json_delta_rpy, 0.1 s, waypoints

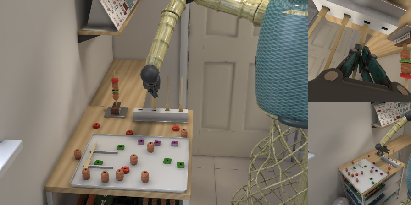R 694 -171 181, 11 -76 -64, 99 15 0, 8. Base. Camera 213 1756 1049, 22 -88 -43, -97 -24 0

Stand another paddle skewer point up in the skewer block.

{"arm": {"position": {"x": 0.0, "y": 0.0, "z": -10.0}, "rotation": {"roll": 0.3, "pitch": 0.0, "yaw": 0.0}, "grip": 0.00}}
